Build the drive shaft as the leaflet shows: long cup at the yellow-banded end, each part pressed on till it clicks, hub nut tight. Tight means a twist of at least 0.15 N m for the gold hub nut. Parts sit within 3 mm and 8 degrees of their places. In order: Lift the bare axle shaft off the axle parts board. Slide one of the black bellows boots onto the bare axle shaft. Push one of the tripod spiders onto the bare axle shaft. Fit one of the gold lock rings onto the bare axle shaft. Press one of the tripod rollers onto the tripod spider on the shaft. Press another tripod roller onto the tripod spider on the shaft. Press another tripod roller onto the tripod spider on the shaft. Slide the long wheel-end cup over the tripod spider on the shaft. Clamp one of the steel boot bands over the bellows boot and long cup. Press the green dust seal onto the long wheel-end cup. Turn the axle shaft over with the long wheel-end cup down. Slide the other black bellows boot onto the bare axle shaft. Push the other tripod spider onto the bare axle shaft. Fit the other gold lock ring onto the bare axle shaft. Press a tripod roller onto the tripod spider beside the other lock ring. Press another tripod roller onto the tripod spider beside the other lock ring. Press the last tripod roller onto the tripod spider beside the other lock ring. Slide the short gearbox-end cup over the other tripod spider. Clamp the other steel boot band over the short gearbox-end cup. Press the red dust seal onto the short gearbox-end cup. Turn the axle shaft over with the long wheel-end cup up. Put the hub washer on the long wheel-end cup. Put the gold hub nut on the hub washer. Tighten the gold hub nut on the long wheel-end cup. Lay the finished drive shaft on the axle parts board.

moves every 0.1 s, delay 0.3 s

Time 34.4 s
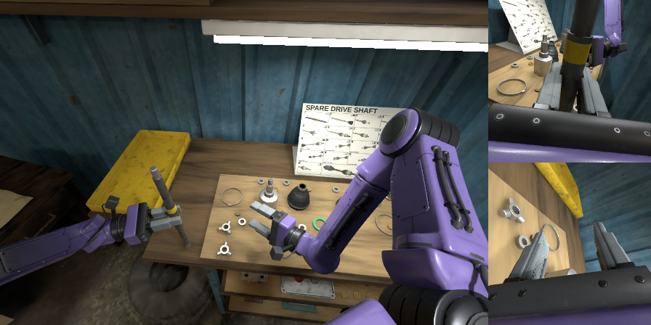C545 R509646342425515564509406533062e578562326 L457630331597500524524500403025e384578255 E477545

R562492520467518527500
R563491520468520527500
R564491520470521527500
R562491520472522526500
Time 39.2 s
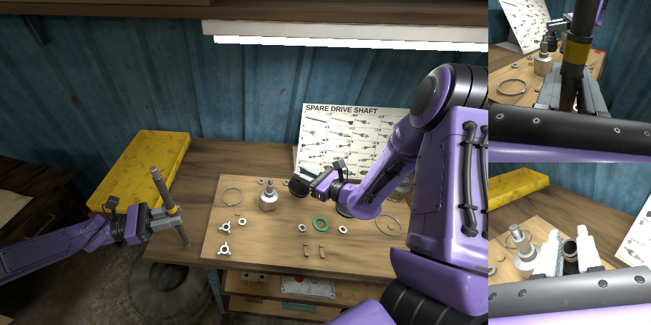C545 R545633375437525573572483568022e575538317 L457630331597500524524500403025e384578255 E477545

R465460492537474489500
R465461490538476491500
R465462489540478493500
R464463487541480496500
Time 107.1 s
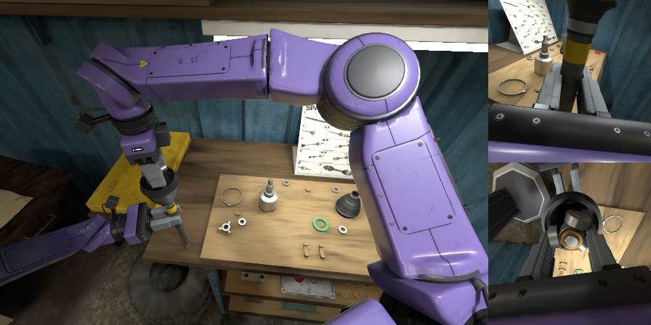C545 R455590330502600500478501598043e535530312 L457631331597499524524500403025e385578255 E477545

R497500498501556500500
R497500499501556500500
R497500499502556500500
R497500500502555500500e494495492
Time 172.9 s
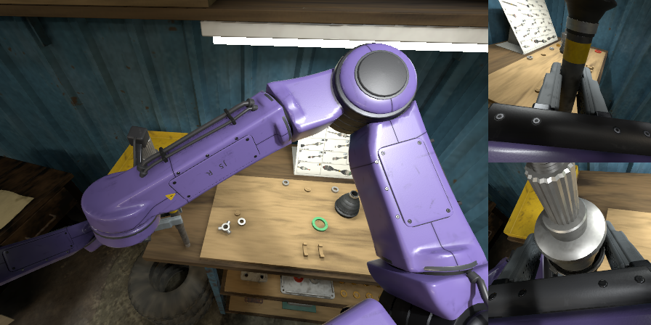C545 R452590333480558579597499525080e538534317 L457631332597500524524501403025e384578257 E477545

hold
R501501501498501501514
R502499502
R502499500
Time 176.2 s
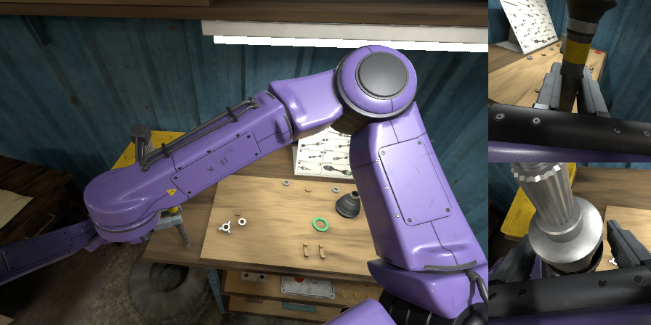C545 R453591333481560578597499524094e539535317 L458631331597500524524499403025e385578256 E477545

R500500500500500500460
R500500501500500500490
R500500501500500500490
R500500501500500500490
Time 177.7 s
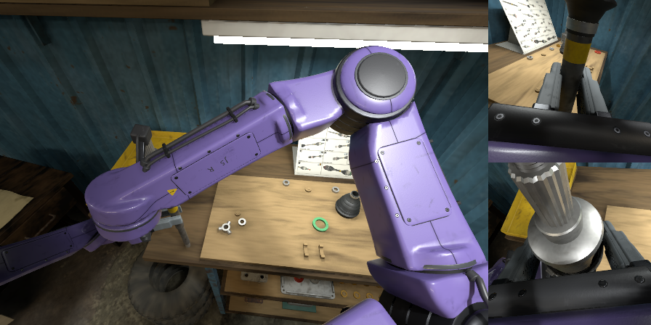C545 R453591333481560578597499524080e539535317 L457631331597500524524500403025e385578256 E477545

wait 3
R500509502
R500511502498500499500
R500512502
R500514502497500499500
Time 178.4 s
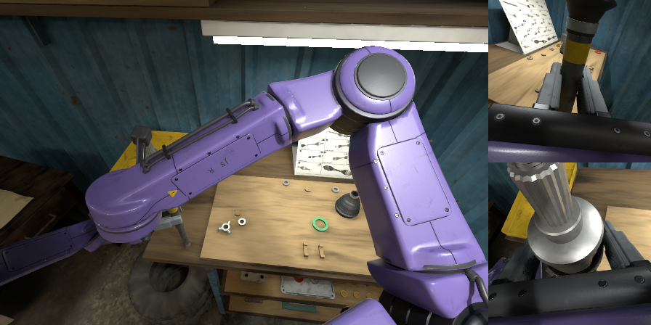C545 R453591333481559578597500524080e539535317 L457631332597500524524500403025e385578256 E477545

R500514502
hold
hold
hold
hold
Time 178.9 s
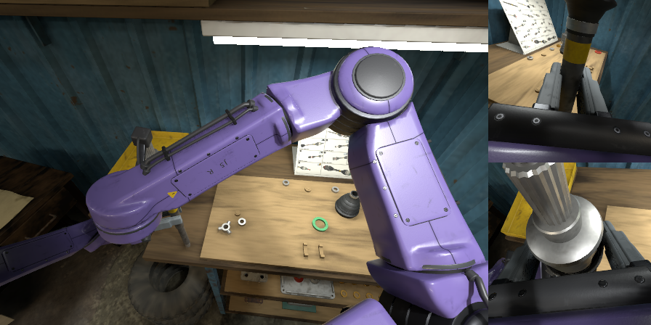C545 R453592334481559578597500524081e539535318 L457631332597500524524500403025e384579256 E477545

hold
R499506503
R499501503497499499514
R499499503
R499497502
R500497500499500500500
hold
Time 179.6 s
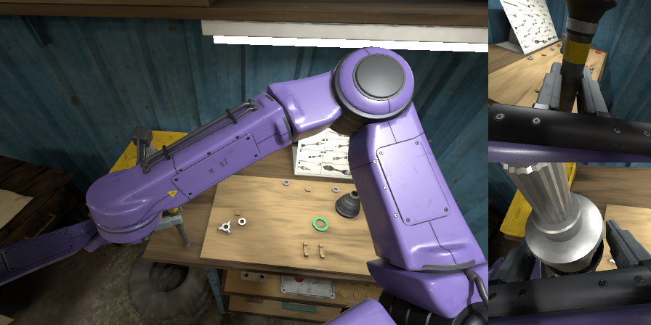C545 R453592333481561577597499524094e539535317 L458631331597500524524500403025e385578256 E477545

hold
hold
hold
hold
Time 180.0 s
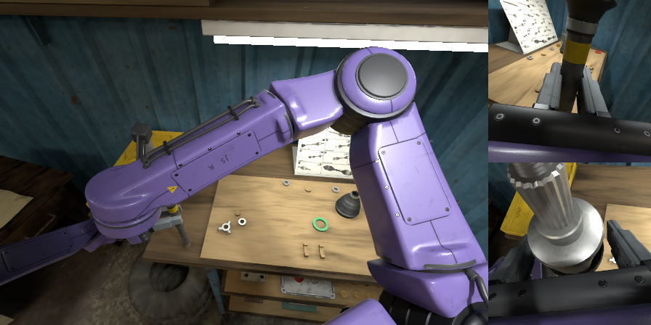C545 R453591333481561577597499524094e540535317 L458631331597500524524500403025e385578256 E477545

R502499496500497500500
R504497491500493500500
R511494481500483500500
R518491473499475500500
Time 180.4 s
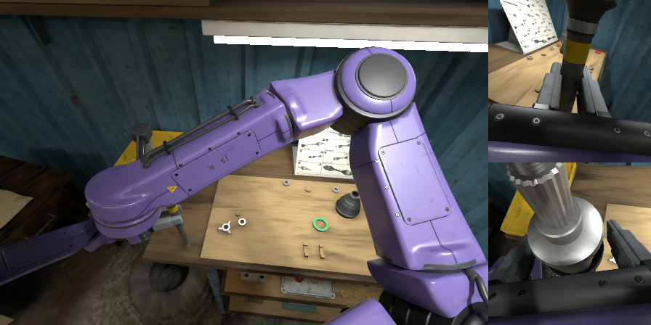C545 R453591333481562577597500524094e540535317 L458631331597500524524499403025e385578256 E477545

R528490469498470500500
R535491472496471500478
R542499484490484499500
R546507497483501497500
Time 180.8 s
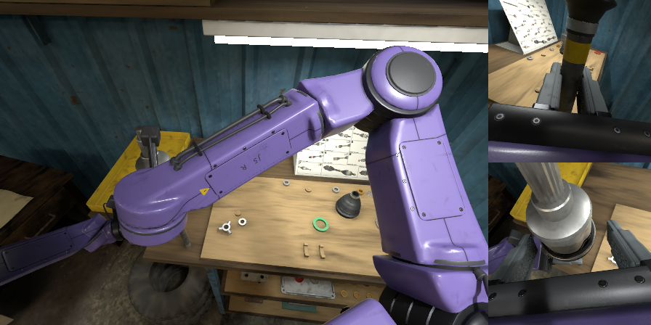C545 R457589326465562571590500544094e549535319 L458631331597499524524499403025e385578256 E477545

R550517509477518494500
R552523515474529492500
R555528518475536491500
R558531519478540491500
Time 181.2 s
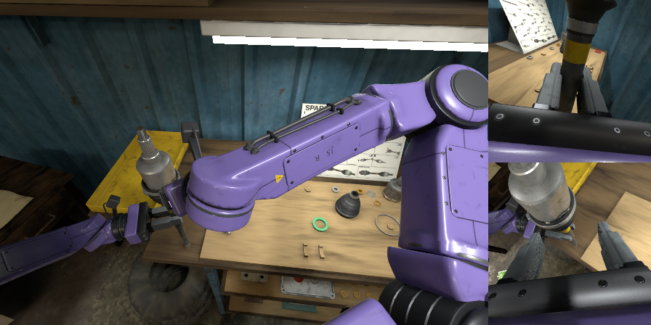C545 R471589321456570556582506557072e571542321 L457631331597500524524500403025e384578256 E477545

R561534520482542491500
R562537520485544492500
R563539520489545492500
R563542519492546492500
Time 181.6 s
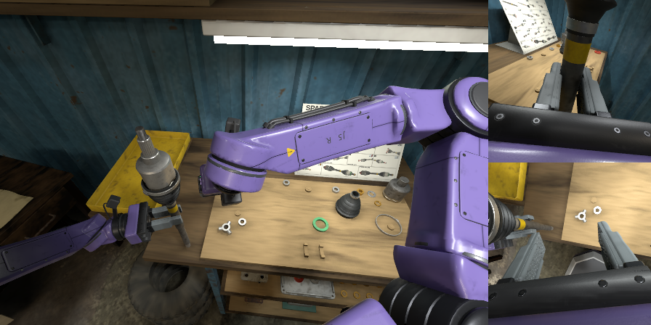C545 R491598327485588545598508516072e581546320 L458631331597500524524500403025e385578256 E477545

R564544519495546492500
R564546518498546492500
R565548518501546492500
R564549518503545491500
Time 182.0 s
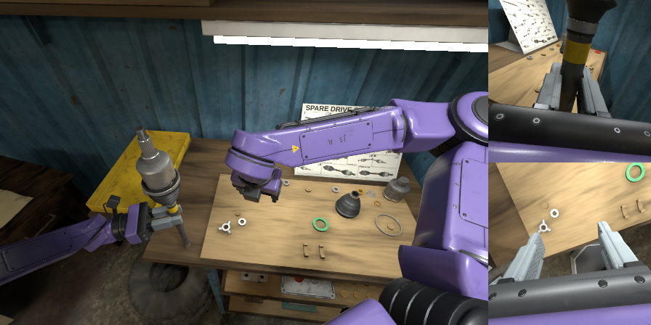C545 R513612334514593533593499463072e588551319 L458631331597500524524500403025e385578256 E477545

R563550518506545491500
R562551517507543492500
R559552516508540492500
R554552514508535493500
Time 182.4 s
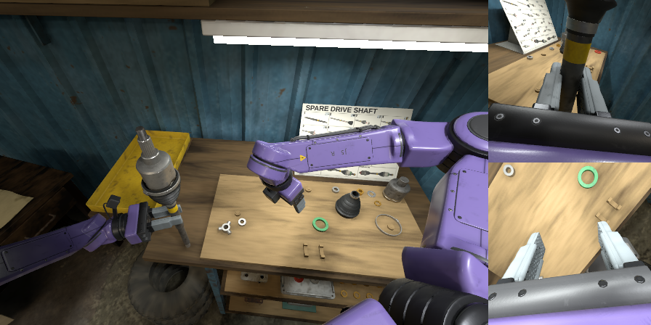C545 R532627340534592521565493424072e595558317 L458631331597500524524500403025e385578256 E477545

R542550510506526494500
R529545506504516497500
R516533503
R508521501
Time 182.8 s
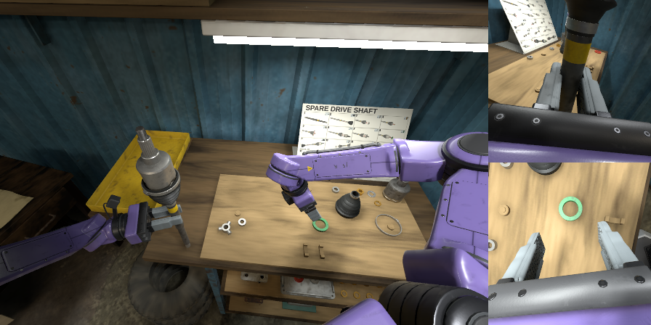C545 R555647346550586506517497401072e599567315 L458631331597500524524500403025e385578256 E477545

hold
hold
R500501501
hold
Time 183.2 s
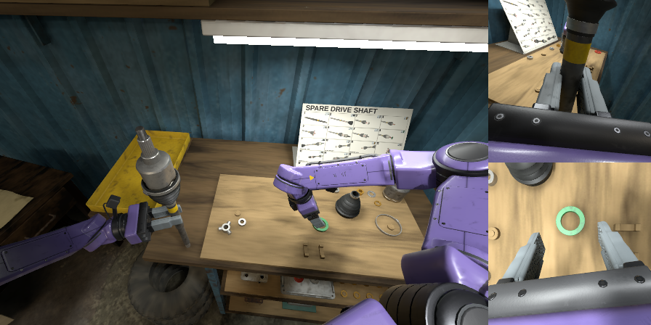C545 R561658347552585503507499400072e600572316 L457631331597500524524499403025e385578256 E477545

hold
R501503500
R504507500500500499500
R510515501
R515523502501501499500
R519528502
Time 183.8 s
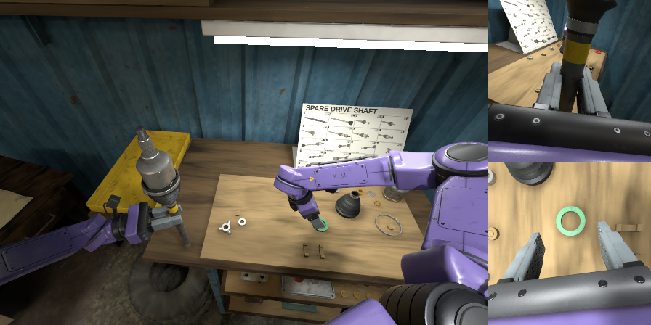C545 R561658347552585504508500400072e600572316 L458631331597500524524500403025e385578256 E477545

R519529501
R516524501
R512518501
R507511501
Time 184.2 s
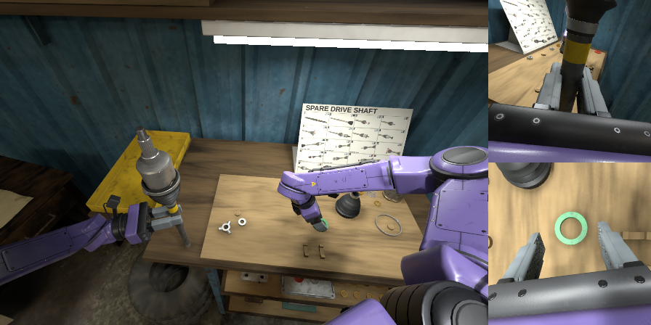C545 R565665347553585504507500400072e601575315 L458631331597500524524500403025e385578256 E477545

R503507500
hold
R500501501500500500472
hold
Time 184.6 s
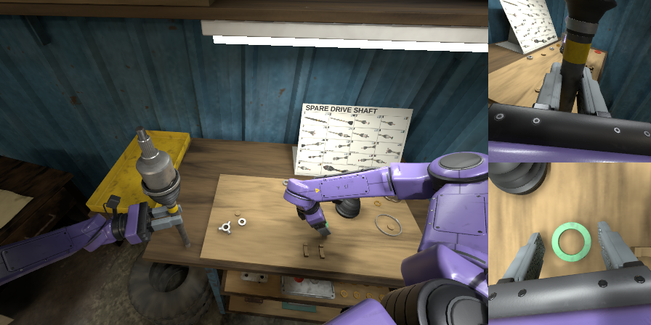C545 R570672347553584504507500400072e601577314 L458631331597500524524500403025e385578256 E477545

R500500500
hold
R500500500
R500497500
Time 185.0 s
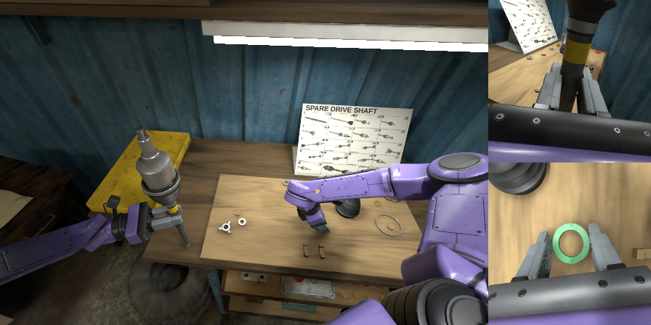C545 R570673348553584504506500400045e601577315 L458631331597500524524500403025e385578256 E477545

R500491500
R498479501500499501500
R495466502499498502500
R484455503498496504500
R472448505496492507500
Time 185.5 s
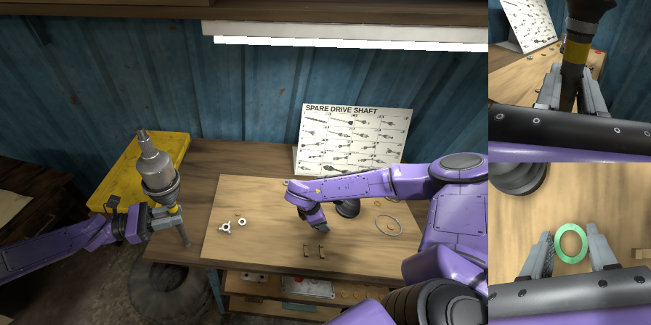C545 R570672347553584504506500400045e602577314 L458631331597500524524500403025e385578256 E477545

R460444507495489511500
R452441509494486514500
R447440508494485514500
R445440506495483514500
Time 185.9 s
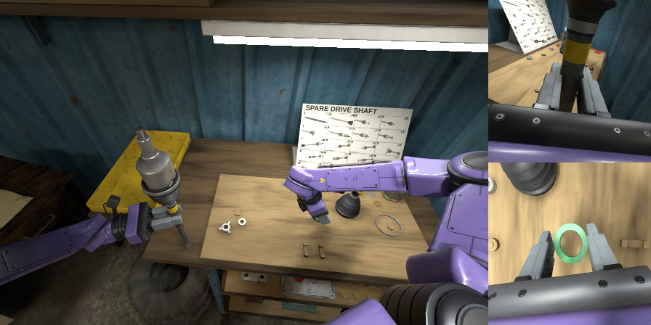C545 R566658348549587505511499401045e605573311 L457631331597500524524500403025e385578256 E477545

R445440503496482513500
R445440501498481512500
R445439498500480511500e483480509
R444440496501479510500
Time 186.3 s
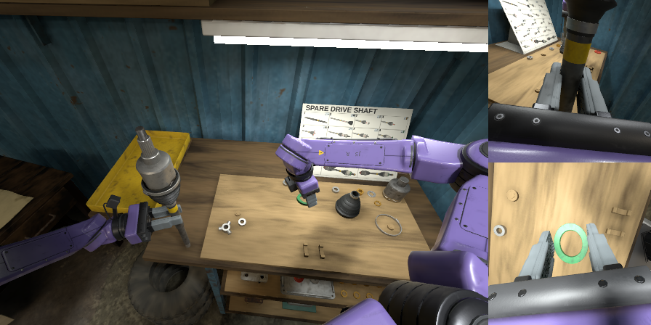C545 R548637351533594506529496404045e604566312 L458631331597500524524500403025e385578256 E477545

R444440494502478509500
R444441492503478508500
R444442488505477507500
R444443485506476505500
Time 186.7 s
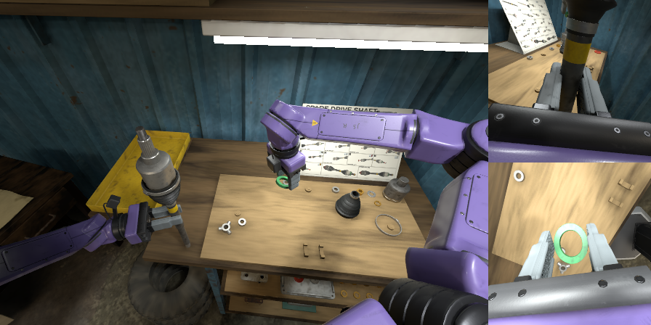C545 R529616350518598511552501414045e598559315 L458631331597500524524500403025e385578256 E477545

R445443483508474503500
R445444481509474501500
R446445477510473500500
R446446475511472498500
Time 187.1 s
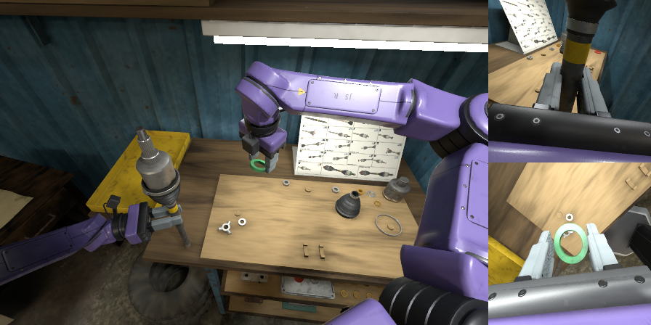C545 R510595347505598520573510432045e588549318 L458631331597500524524500403025e385578256 E477545

R447447472511471496500
R447448470512470494500
R448450467513470492500
R449452466513469491500
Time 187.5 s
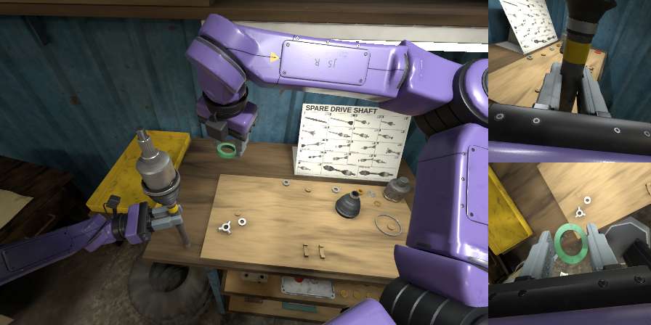C545 R491576339497595531591516461045e575537317 L458631331597500524524500403025e385578256 E477545

R451458468513471491500
R455467473511475492500
R463485486508483494500
R471500498504490497500
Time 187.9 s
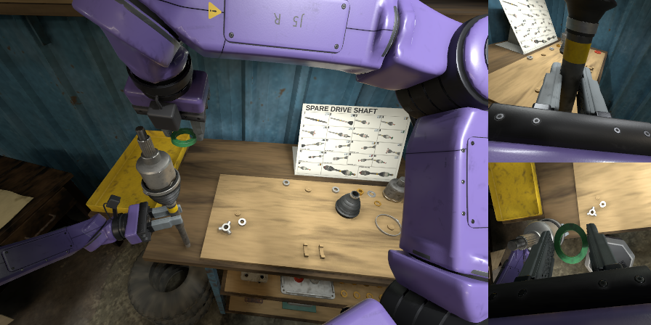C545 R472558328492590544600509498045e558525310 L458631331597500524524500403025e385578256 E477545

R481509505
R489509506
R495505504
hold
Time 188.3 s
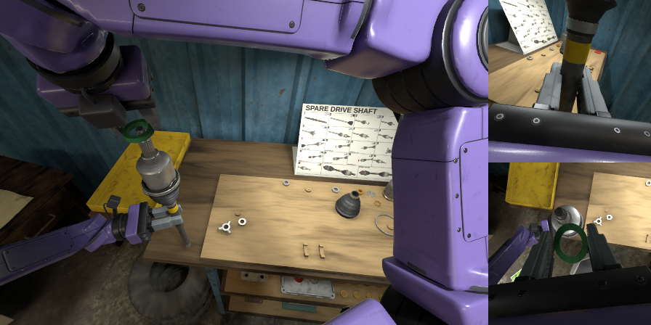C545 R458550321489586551597499523045e546519304 L458631332597500524524500403025e385578256 E477545

hold
hold
hold
hold
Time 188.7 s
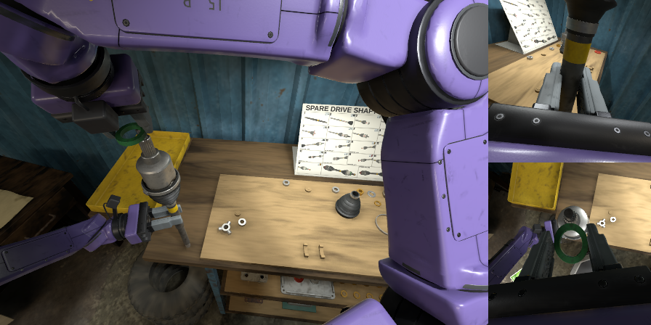C545 R455552322488586550597500524045e544521305 L458631331597500524524499403025e385578256 E477545

hold
hold
R501500501
hold
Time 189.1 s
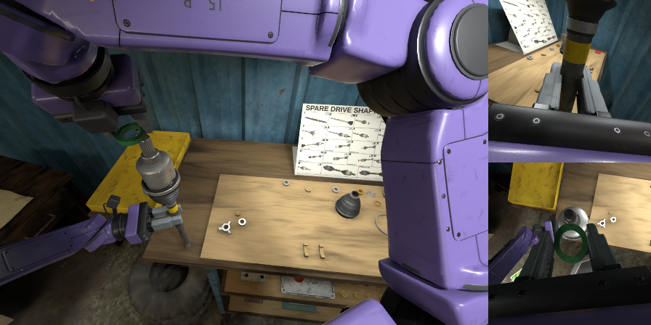C545 R455552322488585550597500524045e544521305 L458631331597500524524499403025e385578256 E477545

hold
hold
hold
R498501504
R497502510
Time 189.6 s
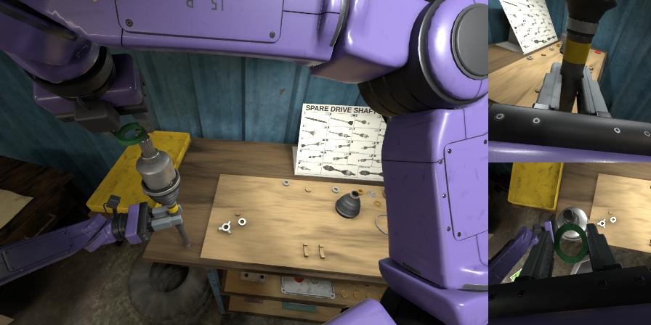C545 R455552322488585550597500524045e544521305 L458631331597500524524500403025e385578256 E477545

R495504520
R494506527
R494513526
R495521519
R497529511499500500500
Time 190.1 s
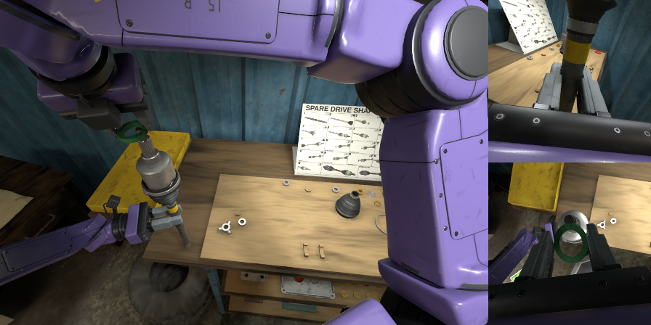C545 R455552324488585550597500524045e543521306 L458631331597500524524500403025e385578256 E477545

R499534505
R500533501
R500529500
R500521499
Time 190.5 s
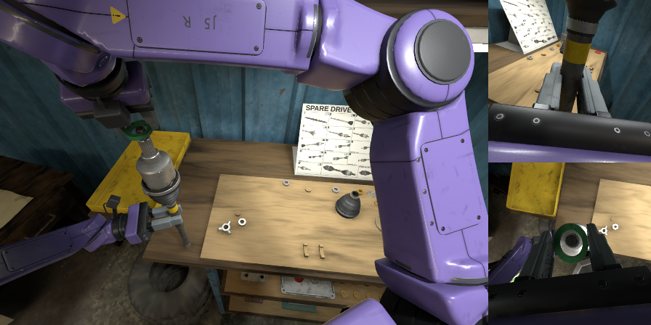C545 R453558332488586550597500524045e542525309 L458631331597500524524499403025e385578256 E477545

R500513500
hold
hold
hold
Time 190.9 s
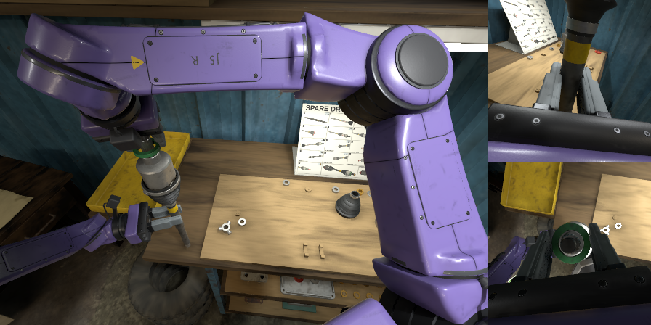C545 R453569333488586550597500524050e543529313 L458631331597500524524500403025e385578256 E477545

hold
R500502500
R500504501
R500506501
R500506501
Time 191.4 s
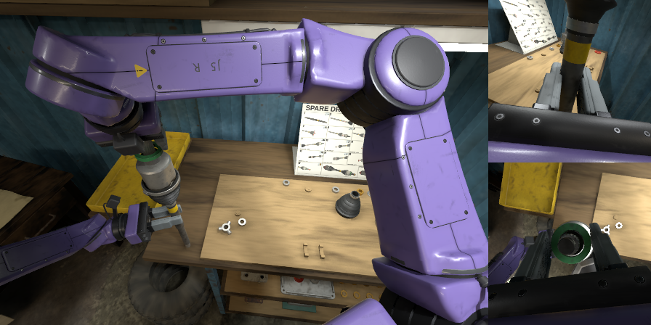C545 R453571333488586550597500524052e543529313 L458631331597500524524500403025e385578256 E477545

R500506500
R500507500
R500507500
R500507500
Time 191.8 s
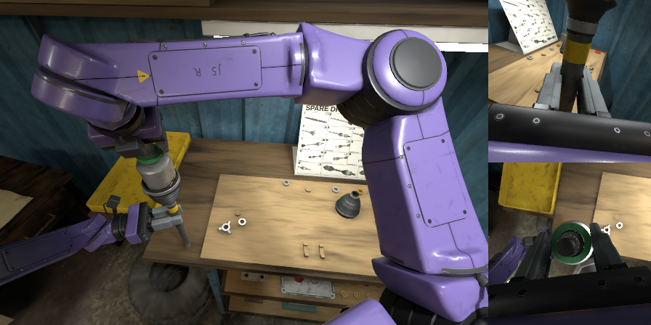C545 R453573333488586550597500524053e543530314 L458631331597500524524500403025e385578256 E477545

R500507501
R500507501
R500507501
R500510501
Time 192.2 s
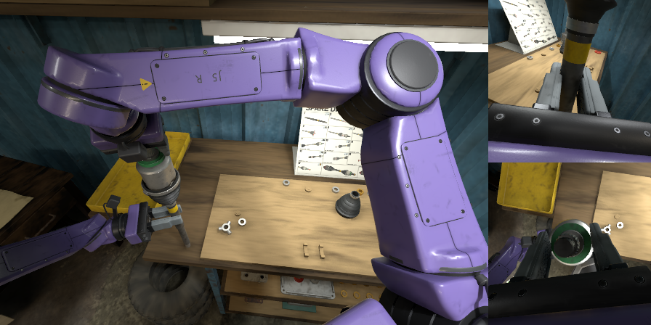C545 R453575333488586550597500524053e543531315 L458631331597500524524500403025e385578256 E477545

R500512501
R499514502
R499501503
hold
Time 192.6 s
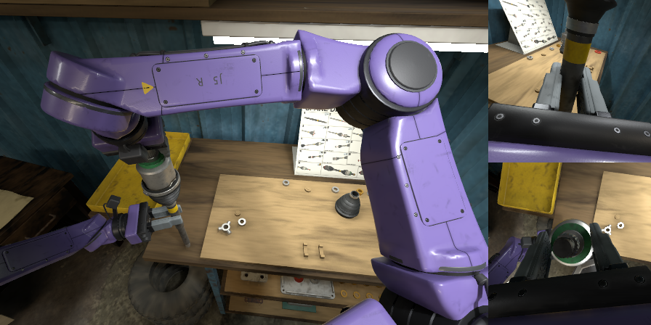C545 R453575333487585550597501524053e543531315 L457631332597500524524500403025e385578256 E477545

R499499503
hold
hold
hold
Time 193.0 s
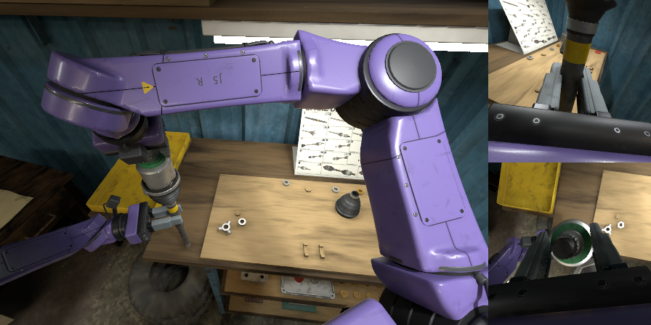C545 R453576333488586549597500524053e543531315 L458631331597500524524499403025e385578256 E477545

R500499500500500499513
hold
hold
hold
